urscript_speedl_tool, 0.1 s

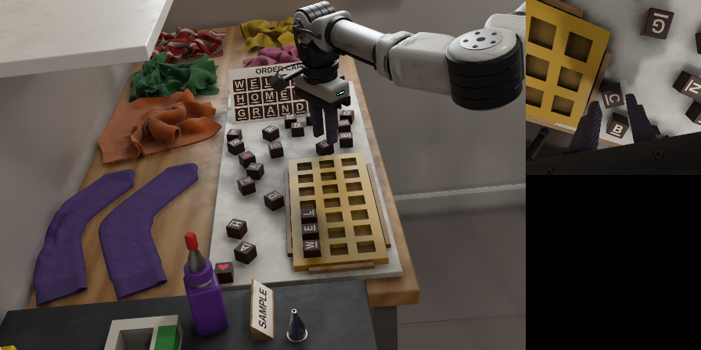R 45 616 1090, 0 100 0, -56 0 83, 31. Camera 671, -7 54 84, 99 12 0

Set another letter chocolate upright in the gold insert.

speedl(in_tool([-0.003, 0.002, 0.036, 0.00, 0.00, 0.00]), a=5)
rq_move(182)
